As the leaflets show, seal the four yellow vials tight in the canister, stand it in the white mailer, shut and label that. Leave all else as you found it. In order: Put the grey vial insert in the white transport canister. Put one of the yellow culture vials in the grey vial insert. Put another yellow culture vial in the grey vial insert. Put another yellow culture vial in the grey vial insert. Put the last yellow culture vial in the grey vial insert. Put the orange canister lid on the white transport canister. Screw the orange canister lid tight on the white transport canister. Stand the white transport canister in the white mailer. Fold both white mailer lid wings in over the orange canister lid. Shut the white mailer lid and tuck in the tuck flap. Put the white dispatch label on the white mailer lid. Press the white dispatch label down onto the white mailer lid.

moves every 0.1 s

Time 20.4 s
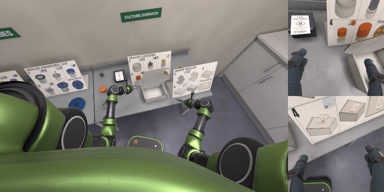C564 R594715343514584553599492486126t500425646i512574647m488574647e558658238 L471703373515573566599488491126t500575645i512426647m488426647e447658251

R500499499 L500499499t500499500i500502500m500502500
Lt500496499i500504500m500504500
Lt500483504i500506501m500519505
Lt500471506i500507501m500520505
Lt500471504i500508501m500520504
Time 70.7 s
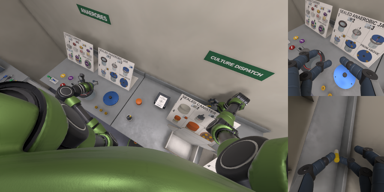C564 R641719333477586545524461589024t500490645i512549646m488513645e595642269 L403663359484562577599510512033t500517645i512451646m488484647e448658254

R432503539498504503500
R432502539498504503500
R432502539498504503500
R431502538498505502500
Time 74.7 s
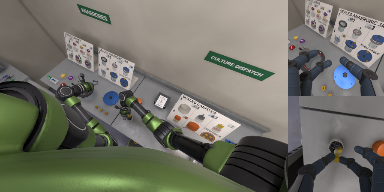C564 R465717312501600501531499595024t500490645i512549646m488513645e528648265 L403663359484562577599510512033t500517645i512451646m488484647e449658254

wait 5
R502499499
hold
hold
hold
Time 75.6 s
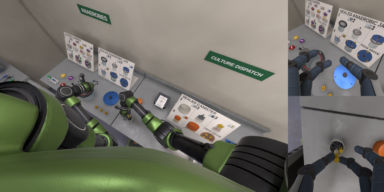C564 R465717311500600500531500595024t500490645i512549646m488513645e528648265 L403663359484562577599510512033t500517645i512451646m488484647e449658254

R497505505
R494511510500500499500
R493519510
R496524507
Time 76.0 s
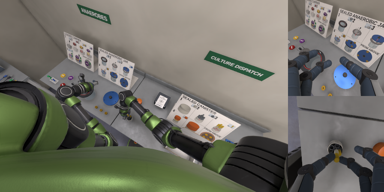C564 R463719313501600500531500595024t500490645i512549646m488513645e525646268 L403663359484562577599510512033t500517645i512451646m488484647e448658254

R499525502
R500523500
R501520499
R501518498
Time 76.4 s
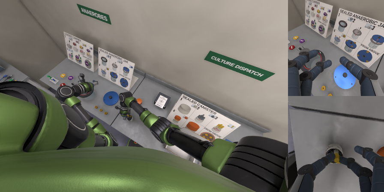C564 R463727314501600500531499595024t500490645i512549646m488513645e523644270 L403663359484562577599510512033t500517645i512451646m488484647e449658254

R501513498
hold
hold
hold
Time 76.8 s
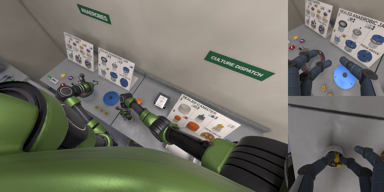C564 R463731314501600500531499595024t500490645i512549646m488513645e522643271 L403663359484562577599510512033t500517645i512451646m488484647e449658254

R501500499
hold
hold
hold
hold
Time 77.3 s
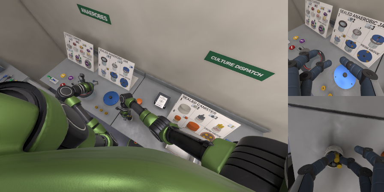C564 R463731314501600500531499595024t500490645i512549646m488513645e522643271 L403663359484562577599510512033t500517645i512451646m488484647e449658254

Rt500498499m500502499
hold
Rt500498499m500502499
Rt500497499m500503500
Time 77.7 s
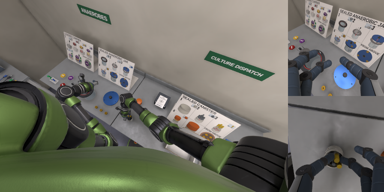C564 R463731314501600500531499595027t500488644i512549646m488515644e522643271 L403663359484562577599510512033t500517645i512451646m488484647e449658254

Rt500496501m500502501
Rm500500501
Rt500497502
Rm500499501
hold
Rm500500501
Rm500501501
